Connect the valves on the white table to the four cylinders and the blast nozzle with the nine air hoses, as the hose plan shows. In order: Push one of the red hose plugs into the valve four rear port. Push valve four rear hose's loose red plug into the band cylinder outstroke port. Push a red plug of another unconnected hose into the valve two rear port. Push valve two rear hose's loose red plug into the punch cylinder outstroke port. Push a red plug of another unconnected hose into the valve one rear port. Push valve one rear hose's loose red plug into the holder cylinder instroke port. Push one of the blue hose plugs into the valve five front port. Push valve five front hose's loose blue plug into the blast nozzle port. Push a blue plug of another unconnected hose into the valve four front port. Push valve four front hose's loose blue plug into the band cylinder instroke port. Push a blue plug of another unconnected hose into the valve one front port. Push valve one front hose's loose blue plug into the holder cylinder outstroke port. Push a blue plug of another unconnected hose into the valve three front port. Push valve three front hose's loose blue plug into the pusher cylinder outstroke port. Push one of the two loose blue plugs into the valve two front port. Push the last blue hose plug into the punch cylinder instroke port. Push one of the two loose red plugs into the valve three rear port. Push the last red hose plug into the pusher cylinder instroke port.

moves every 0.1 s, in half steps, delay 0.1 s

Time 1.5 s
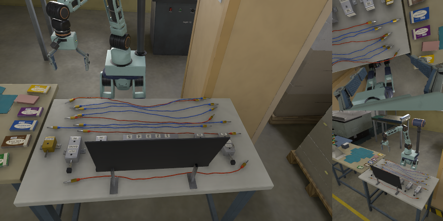C542 R395659486500600500401500489138e432577565

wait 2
Re509500495
hold
Re516502491
Re520502490
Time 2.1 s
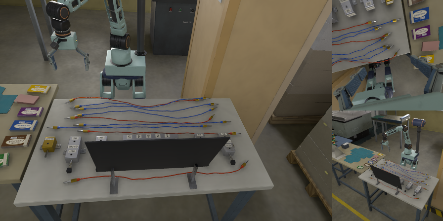C542 R395658486500600500401500489138e433577564

Re520502490
Re518502491
Re518502491
Re520502488
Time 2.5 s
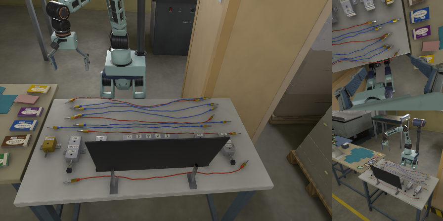C542 R395658486500600500401500489138e437578562

R500502500e521504488
Re523504485
Re525506485
Re526508482
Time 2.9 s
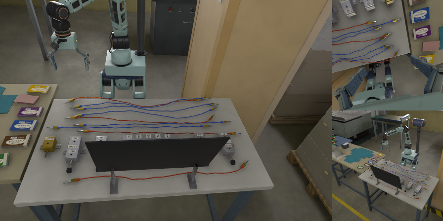C542 R395659486500600500401500489138e442578560

Re529510479
Re533510476
R513496502498498501500
R531492508496498499500e509488533
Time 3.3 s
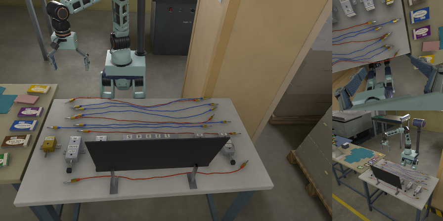C542 R395658486500600500401500489138e448580556

R551486517492498500500
R568482520490496501500
R575480522491494498500
R573482523491494498500e382492604
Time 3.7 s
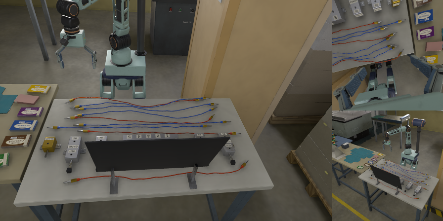C542 R406656488499600494401498487138e445576571

R576482520489494499500
R584476524487494499500
R591474526487494499500
R595474527487492498500
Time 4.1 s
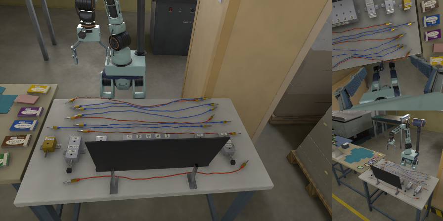C542 R422651493499599486402497482138e422576590

R591476528487492498500
R593476528487494498500
R594476525487494498500e482508518
R592478524489492499500e486506510
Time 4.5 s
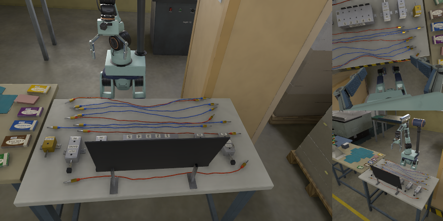C542 R440647498500597476403495478138e415578600

R594478525489492499500e493504506
R595476527487492498500
R593474528487492498500
R593476526487494499500
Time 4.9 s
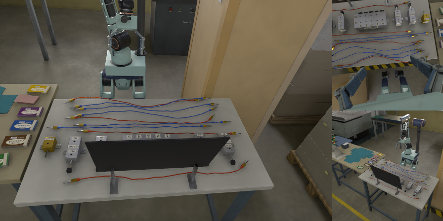C542 R464641504502594465404492473138e414579602

R594478523487494499500
R594476525487492498500
R588476525487492498500
R584478524487492499500e520492482
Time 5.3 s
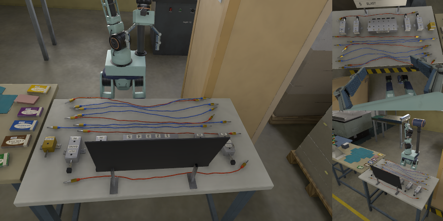C542 R484635509504590456405489470138e418578601

R574482518489494499500
R556486515493494498500
R536490510496496499500
R516496506498498499500e502498491
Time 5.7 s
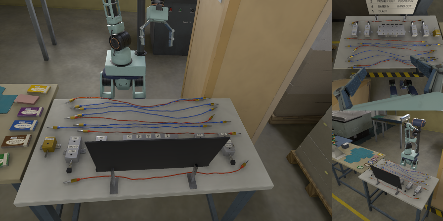C542 R500631513506586449407486466138e422576597

Re494500493
R498500499
hold
R500500500500500500460
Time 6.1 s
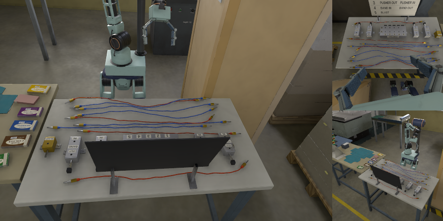C542 R502631514507585448407486466138e422576596

R499500498500500500460
R499500498500500500460
R500500500500500500460
R500500500500500500460
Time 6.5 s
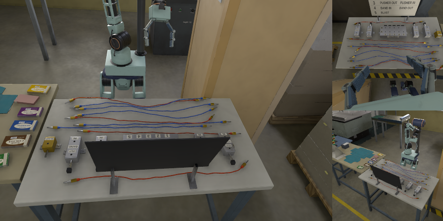C542 R502631514507585448407486466115e422576596

R500500500500500500460
R500500500500500500460
R500500500500500500468
hold
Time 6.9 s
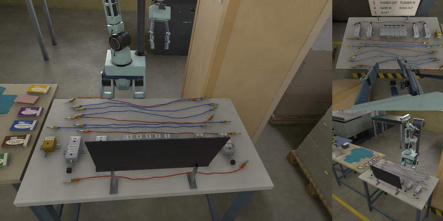C542 R502631514507585448407486466057e422576596

hold
hold
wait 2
Re495500491
Re491500484
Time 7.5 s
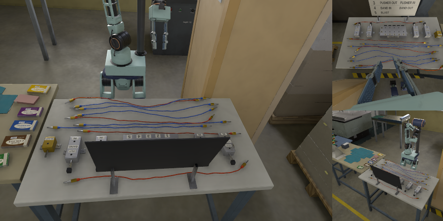C542 R502631514507585448407486466039e422576596

hold
Re495500489
hold
hold
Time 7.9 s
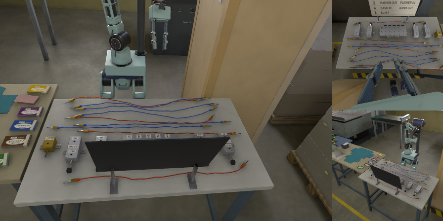C542 R502631514507585448407486466039e421576593

hold
B501502500
B505506500
B509511500
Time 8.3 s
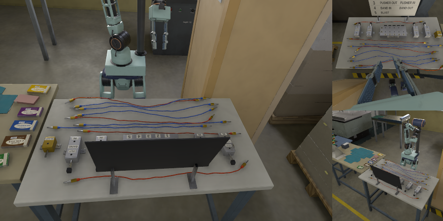C542 R502630514507585448407486466039e421576593

B513516500
B516520500
B519524500
B521527500
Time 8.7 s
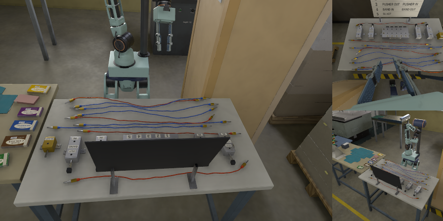C542 R509630510507585448407486466039e428576589

B524531500
B526533500
B528535500
B529537500
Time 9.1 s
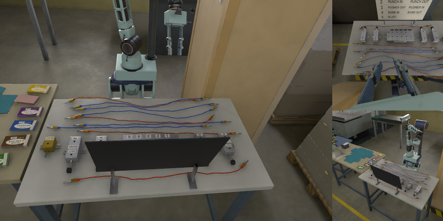C542 R524631501507585448407486466039e442576580

B529537500
B529536500
B529536500
B528535499
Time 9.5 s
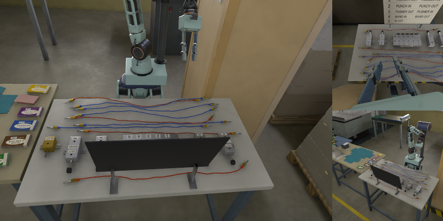C542 R541630490507585448407486466039e459576569

B527533499
B524530500
B521527500
B518523500
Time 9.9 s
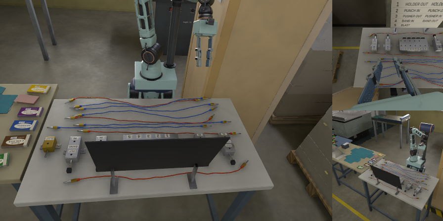C542 R557631480507585448407486466039e475576559

B515519500
B512515500
B508510500
B504505500
